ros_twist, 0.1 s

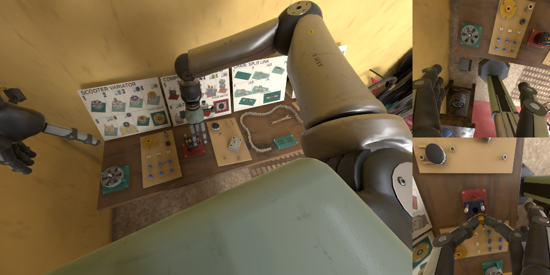R 503 -136 191, -9 0 -100, -99 11 9, 6, tips 0 -13 145, 23 79 145, 0 12 146, -23 78 145. L 415 251 421, 0 0 -100, 0 -100 0, 126, tips 0 76 145, 23 -74 147, 0 -74 147, -23 -74 147. Base. Head -23 57. Camera 120 -25 738, 50 -21 -84, -39 -92 0

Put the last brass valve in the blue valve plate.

right_twist: {linear: {x: 0.027, y: 0.043, z: -0.152}, angular: {x: 0.00, y: 0.00, z: 0.00}}
right_gripper: {position: 0.000}
right_thumb: {thumb_x: 0.000, thumb_y: 0.000, thumb_z: 0.000}
right_index: {index_x: 0.000, index_y: 0.000, index_z: 0.000}
right_middle: {middle_x: 0.000, middle_y: 0.000, middle_z: 0.000}
right_ring: {ring_x: 0.000, ring_y: 0.000, ring_z: 0.000}
left_twist: {linear: {x: 0.000, y: 0.000, z: 0.000}, angular: {x: 0.00, y: 0.00, z: 0.00}}
left_gripper: {position: 0.126}
left_thumb: {thumb_x: 0.000, thumb_y: 0.000, thumb_z: 0.000}
left_index: {index_x: 0.000, index_y: 0.000, index_z: 0.000}
left_middle: {middle_x: 0.000, middle_y: 0.000, middle_z: 0.000}
left_ring: {ring_x: 0.000, ring_y: 0.000, ring_z: 0.000}
cmd_vel: {linear: {x: 0.000, y: 0.000}, angular: {z: 0.00}}
head: {pan: 0.00, tilt: 0.00}
